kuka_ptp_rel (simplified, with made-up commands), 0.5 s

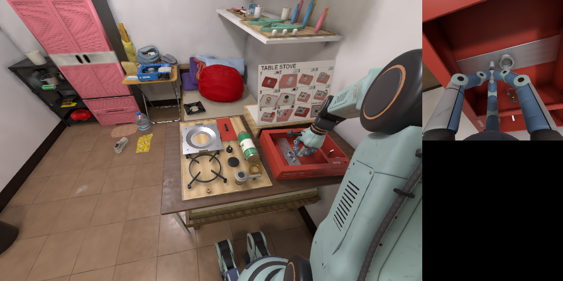R joints 39 19 102 10 51 7, 361 -295 78, 0 2 -100, 61 -79 -1, 5, tips 0 -12 146, 8 4 145, -9 5 145. Torso joints 161. Base. Camera 58 194 610, 65 -14 -74, -21 -98 0

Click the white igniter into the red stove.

PTP_REL {A1 -0.09, A2 0.15, A3 0.40, A4 0.06, A5 -0.54, A6 -0.03}
GRIP(21.4)
SET_index({index_x 1.4, index_y -1.2, index_z 0.7})
SET_middle({middle_x -0.3, middle_y -0.4, middle_z 1.4})
